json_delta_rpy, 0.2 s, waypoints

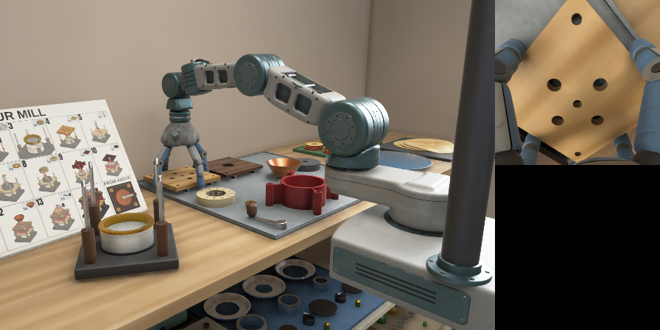R 758 56 32, 0 0 -100, 100 -1 0, 156, tips 0 -87 158, 87 0 158, 0 88 158, -88 0 158. Base. Camera -265 817 397, 68 -69 -26, -71 -70 0

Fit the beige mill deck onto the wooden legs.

{"arm": {"position": {"x": -0.1, "y": 0.1, "z": 5.4}, "rotation": {"roll": 0.0, "pitch": 0.1, "yaw": 0.0}, "grip": 0.88, "thumb": {"thumb_x": 0.0, "thumb_y": 13.6, "thumb_z": 3.5}, "index": {"index_x": -20.6, "index_y": 0.0, "index_z": 4.5}, "middle": {"middle_x": 0.0, "middle_y": -21.7, "middle_z": 5.2}, "ring": {"ring_x": 21.7, "ring_y": 0.0, "ring_z": 5.2}}}
